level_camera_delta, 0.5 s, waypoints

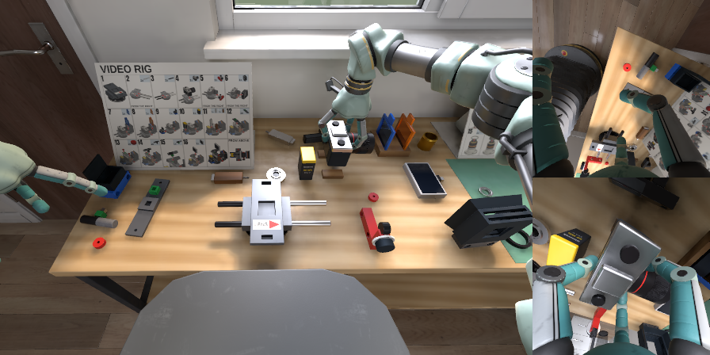R 213 453 534, 0 100 0, 100 0 0, 63, tips 0 -44 146, 32 20 146, -31 20 146. L -404 375 245, 0 100 0, -78 0 63, 120, tips 0 6 145, 86 -49 137, -86 -49 138. Base. Head -1 49. Camera 566, 0 76 65, 100 0 0

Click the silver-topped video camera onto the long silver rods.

R499472498500500500485t500530491i475477487m524477487 L500500499t500500500i501500500m500500500 B500500500
